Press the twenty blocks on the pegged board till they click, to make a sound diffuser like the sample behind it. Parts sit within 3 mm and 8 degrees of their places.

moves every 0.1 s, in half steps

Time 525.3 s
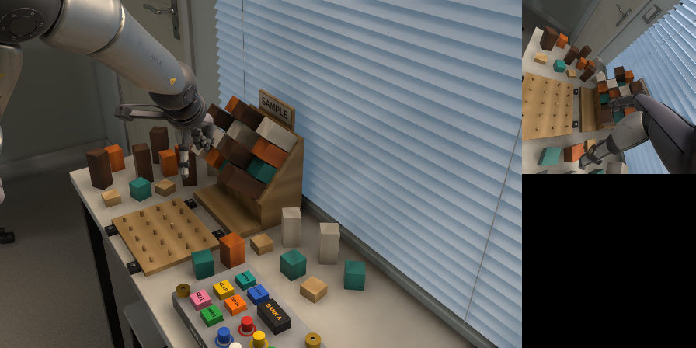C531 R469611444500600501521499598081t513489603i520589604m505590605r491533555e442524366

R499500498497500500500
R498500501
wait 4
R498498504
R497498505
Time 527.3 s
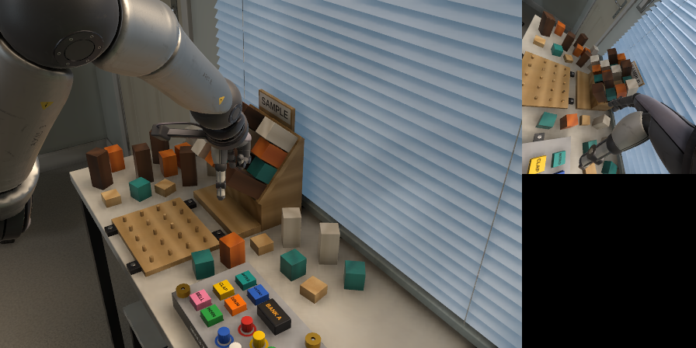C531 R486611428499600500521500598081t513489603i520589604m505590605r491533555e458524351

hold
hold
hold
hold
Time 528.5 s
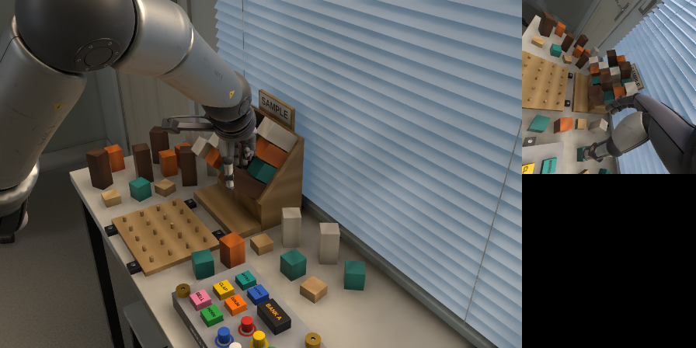C531 R489611434500600500516500599065t513499605i520576606m505579605r491533555e462526353

R569528570500482500500t500511500i500497500m500489500
R576538575500480500500t500506500i500496500m500495500
R575548578502478499500t500504500i500496500m500495500
R573558575502480499500t500506500i500498500m500499500
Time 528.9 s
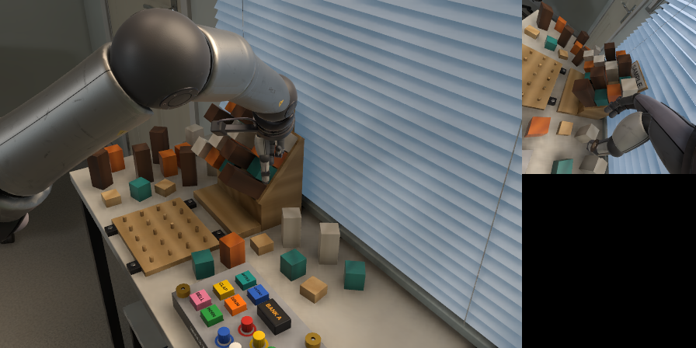C531 R503618448500600500503501600051t513508604i520571606m505571605r491533555e475539363

R565572568502482499500t500501500i500499500m500498500
R555584559502484499500
R539588543502488499500i500499500
R525586528502492499500
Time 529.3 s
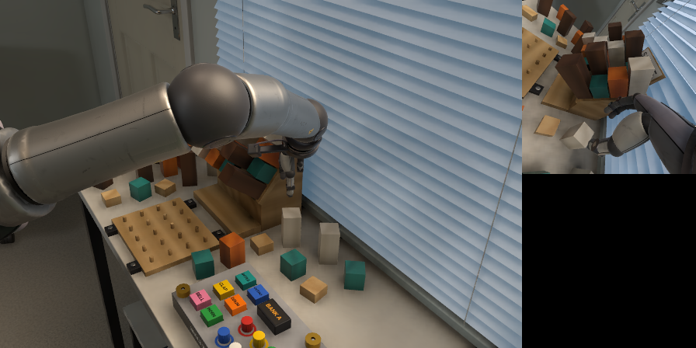C531 R512633458499600500493500600049t513509604i520570606m505570605r491533555e484556375

R513572516
R505556506
R500536503
R498522501
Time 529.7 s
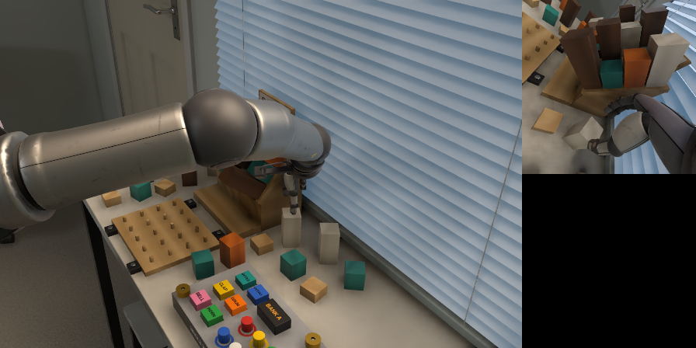C531 R514643459500600500492500600049t513508604i520570606m505570605r491533555e486565379

R498510501
R498504501
hold
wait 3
R497498500
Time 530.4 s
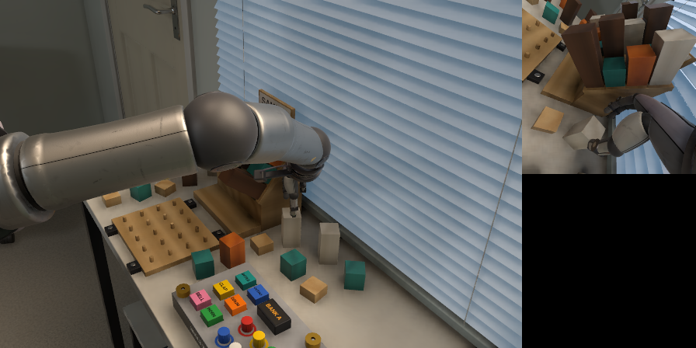C531 R514645459500600500492500600049t513508604i520570606m505570605r491533555e486566379

R496498498
hold
hold
hold
R499500498
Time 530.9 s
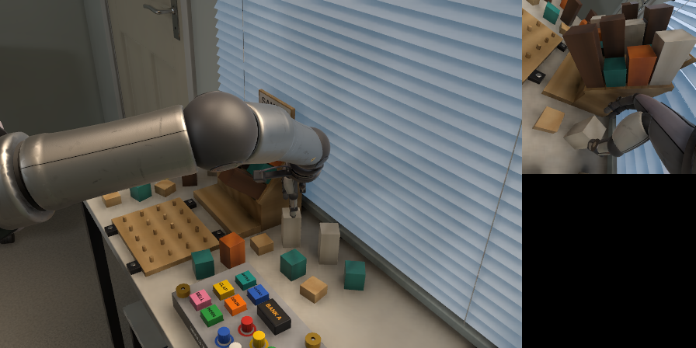C531 R514645459500600500492500600049t513508604i520570606m505570605r491533555e486565379

R499502496
R499508496500502500500
R500514497
R500522500
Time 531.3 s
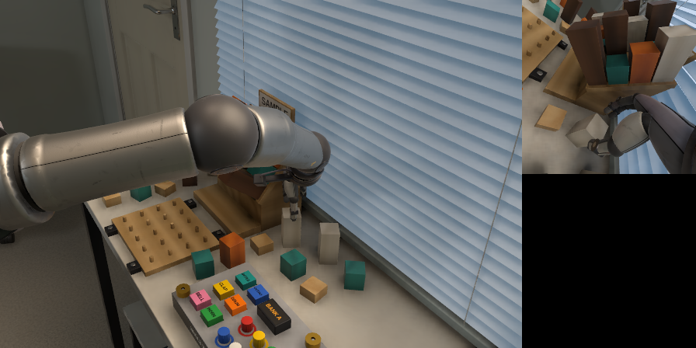C531 R514647458500600500493500600049t513508604i520570606m505570605r491533555e486566379

R498528501
R497526503
R496522501t500504500i500496500m500496500
R497516500t500505500m500495500
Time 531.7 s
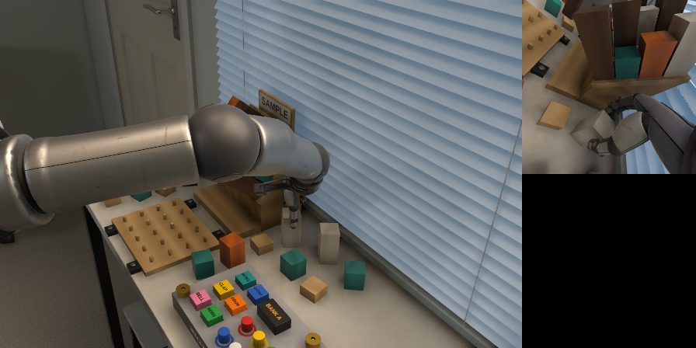C531 R514651458500600500493500600046t513510604i520568606m505568605r491533555e487569380

R497510500t500505500i500496500m500495500
Rt500504500i500495500m500495500
R498500501t500504500i500495500m500495500
Rt500504500i500494500m500495500
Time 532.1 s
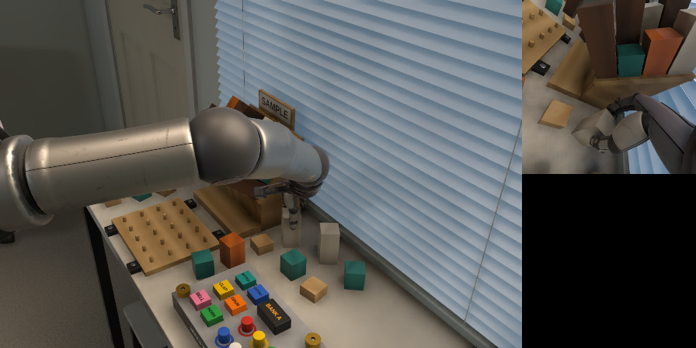C531 R514653458500600500493500600035t513515605i520563606m505562605r491533555e487571380

Rt500504500i500494500m500495500
Rt500499500i500496500m500499500
R497496500t500506499i500497499m500497499
R497480500t501513498i500495499m500495498r500500498
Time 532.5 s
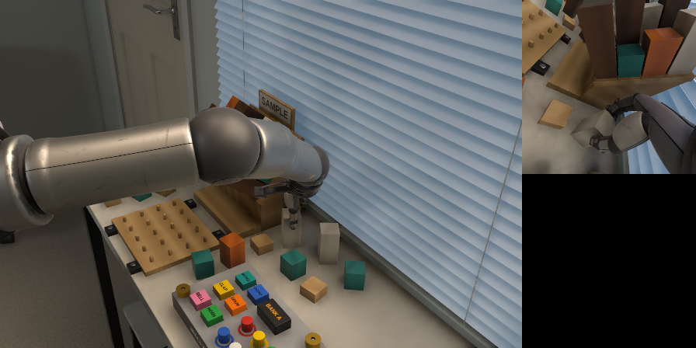C531 R514652458500600500493500600033t513514605i520560606m505560605r491533555e487571380

R497460500t501518496i499494498m500493497
R490434498499498498500i499493498r500500497
R481414492t501517496i499491498m500492498
R463400486500496500500r500500498
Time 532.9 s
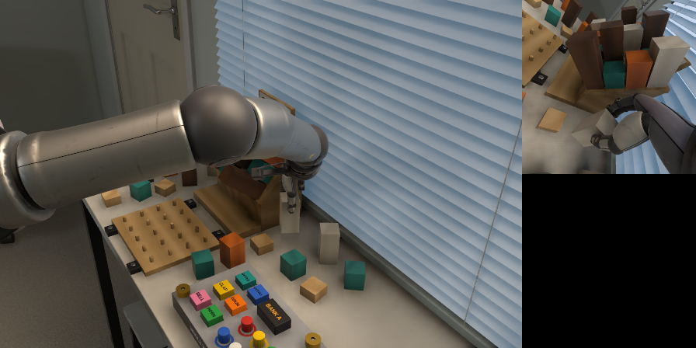C531 R512640457500600500492500600031t513517604i520560605m505560605r491533552e486563378

R443400477500492500500r500500498
R421414466500488500500
R404434457500486500500r500500498
R390460452500486500500
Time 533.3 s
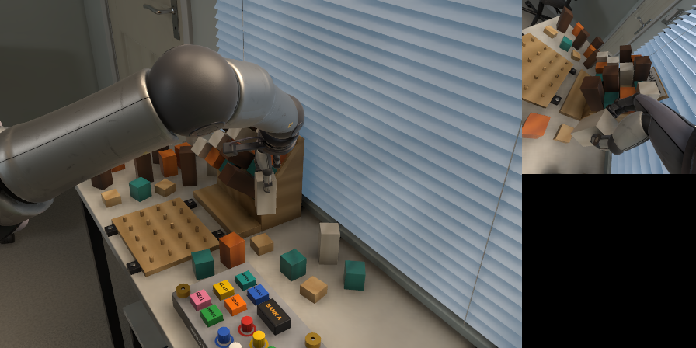C531 R498626451501600501485500599031t513517604i520560605m506560605r491533550e481549368

R383480450498484501500m499491497r500501498
R380494453498484501500
R379502458498484501500
R377508471500482500500r500501499
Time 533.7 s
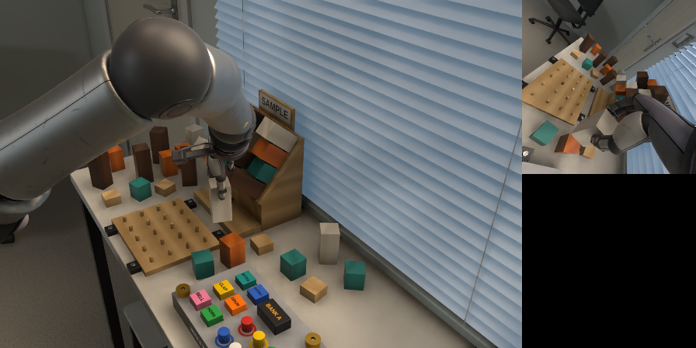C531 R477625442501600500476500597031t513516604i520560605m505560605r491534549e476540360

R374510483500480500500
R374510503500480500500
R377510522498480501500
R384510544498482501500r500501499
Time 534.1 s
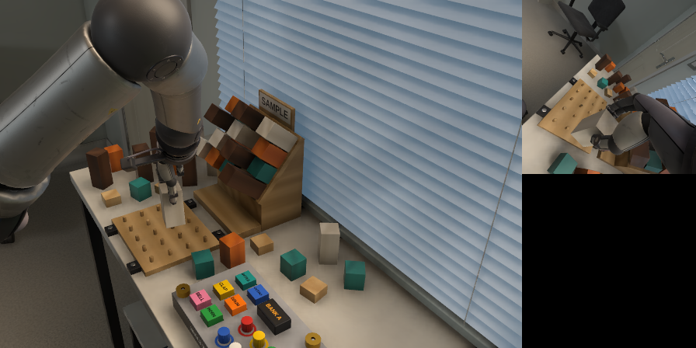C531 R457627442501600500465500594031t513516604i520560605m505560605r491535548e471533366

R392510564500482500500
R403510580501482502500
R409512591501482502500
R414518594501484502500
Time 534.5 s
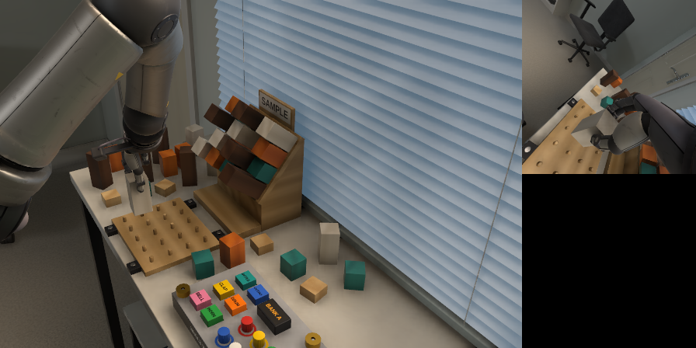C531 R437629457501600500454500589031t513516604i520560605m505560605r491536547e466531386

R420528592500486500500
R431542581501488502500
R446552567501490502500
R465552543503492500500
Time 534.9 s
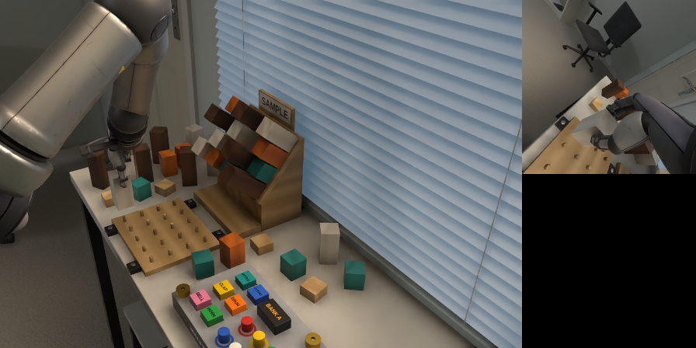C531 R425637471500600500447500585031t513516604i520560605m505560605r491536547e460537406

R480546523
R492536509
R497524503
R500512500
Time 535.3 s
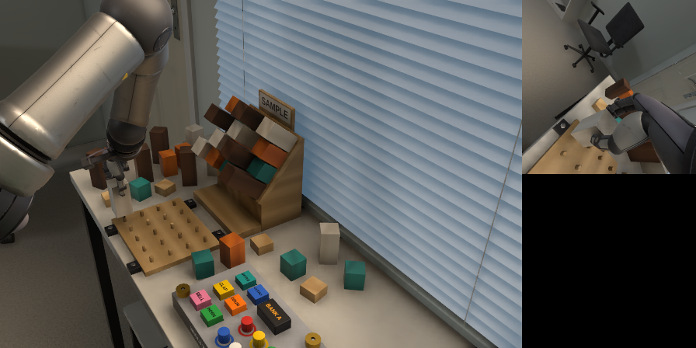C531 R424643473500600501446499584031t513516604i520560605m505560605r491536547e459542412

R502506499
hold
hold
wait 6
R500504500
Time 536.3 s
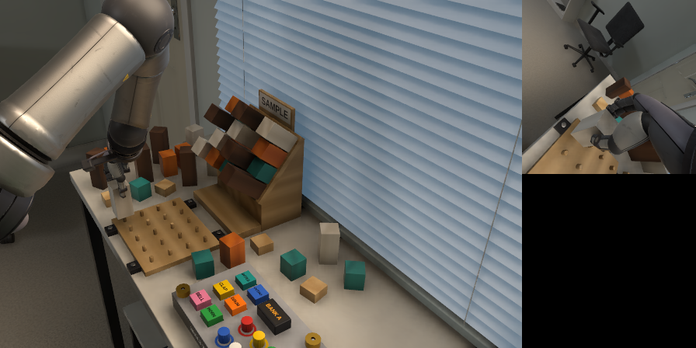C531 R424644473500600501446499584031t513516604i520560605m505560605r491536547e459543412

R500508500497502500500
R500512500t502516497
R498510501
R497508500
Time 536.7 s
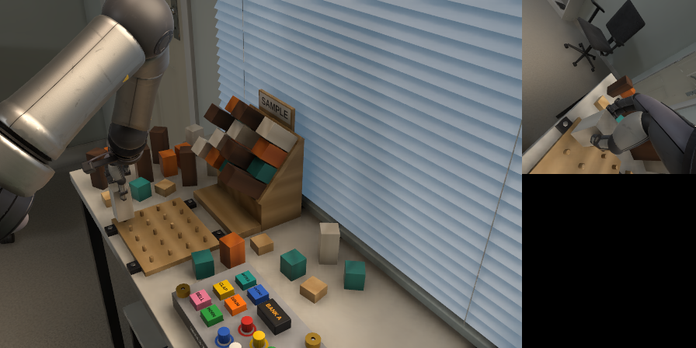C531 R424646473500600500447500585031t513516604i520560605m505560605r491536547e459544413

R500506500
R500506500
R500506500
hold
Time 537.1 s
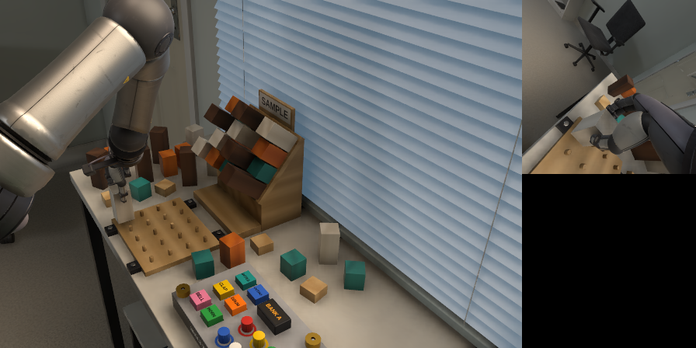C531 R424647473500600500447500585031t514516605i520560605m505559605r491536547e459545414

R499504498
hold
hold
hold
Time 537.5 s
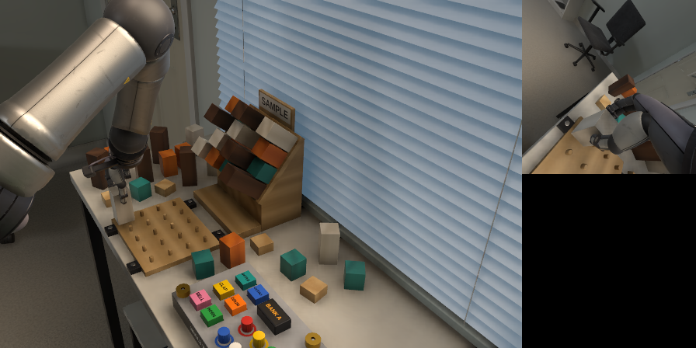C531 R424648473500600500447500585031t514516605i520560605m505559605r491536547e459545414

R500504500t502527492i498487496m500488496
R500510500t503536486i498481494m500484494
R500516500t503537485m500483493
R498520501i498481494m499482493
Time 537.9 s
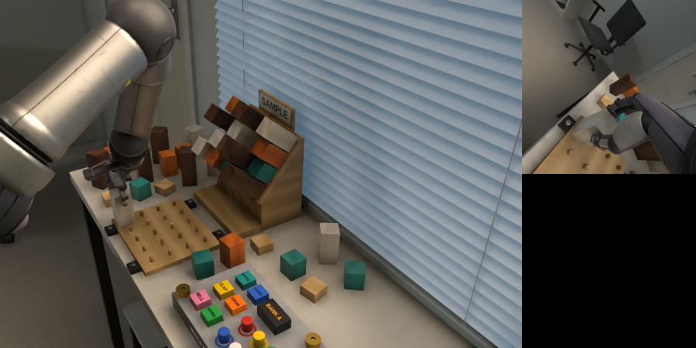C531 R424649473500600500447500585030t513517604i520559605m506559605r491536547e459546415

R497522500
R497524497
R499524498
hold
R500508497
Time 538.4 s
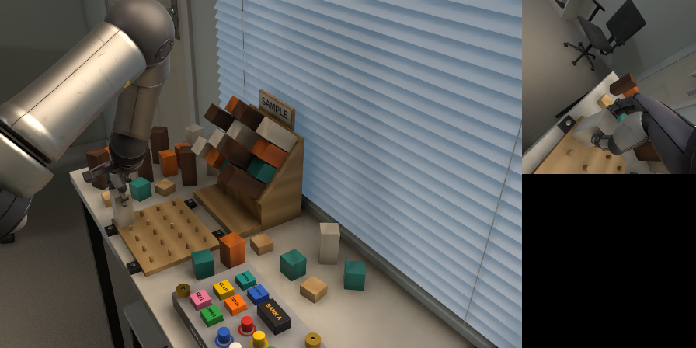C531 R424650473501600501447500585029t512517604i519559605m504559605r491536547e459547416

R500498497
R500494497
hold
R499496498
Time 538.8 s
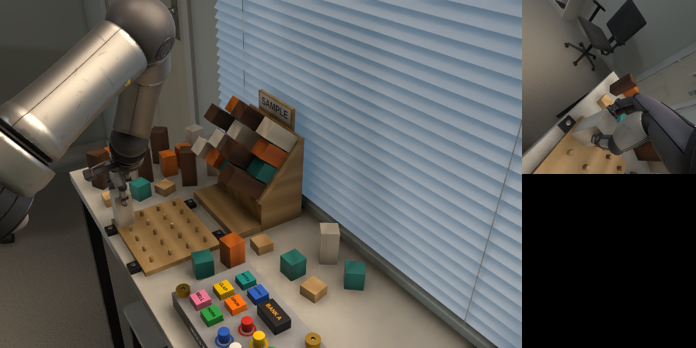C531 R424650473500600500447500585030t513517604i519559605m504560605r491536547e459546415

R499496498
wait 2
Rt502519495i499490498m500490497
R499498498t500501500i500499500m500499500
Rt500499500i500501500m500501500
R499496498t500498500i500503500m500503500
R499484498t500497500i500503500m500503500
